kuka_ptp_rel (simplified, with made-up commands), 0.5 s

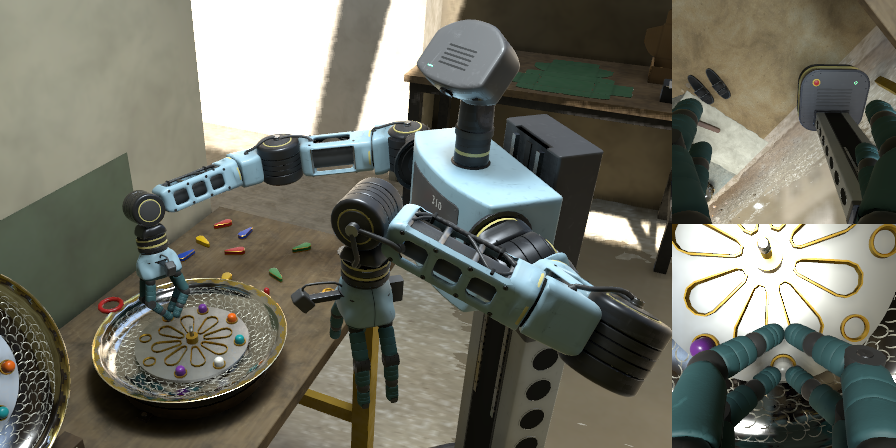R joints 83 23 -89 46 102 -84 1, 602 -173 93, -9 25 -96, 94 34 0, 0, tips 19 -7 131, 19 8 130, -19 9 130, -19 -10 130. L joints 161 74 -131 118 118 -107 131, 353 325 334, 0 0 -100, 0 -100 0, 112, tips 19 66 131, 19 -66 131, -19 -66 131, -19 66 131. Torso joints 682. Base. Camera 567 944 919, -24 -83 -50, -96 27 1

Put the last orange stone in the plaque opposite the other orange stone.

R: PTP_REL {A1 -2.77, A2 32.50, A3 6.72, A4 35.86, A5 8.17, A6 7.69, A7 23.13}
R: GRIP(40.2)
R: SET_thumb({thumb_x 0.0, thumb_y -13.8, thumb_z -0.1})
R: SET_index({index_x 0.0, index_y 12.7, index_z 1.1})
R: SET_middle({middle_x 0.0, middle_y 12.2, middle_z 0.8})
R: SET_ring({ring_x 0.0, ring_y -11.3, ring_z 0.5})
L: PTP_REL {A1 0.11, A2 0.40, A3 -0.02, A4 0.40, A5 -0.17, A6 -0.07, A7 0.15}
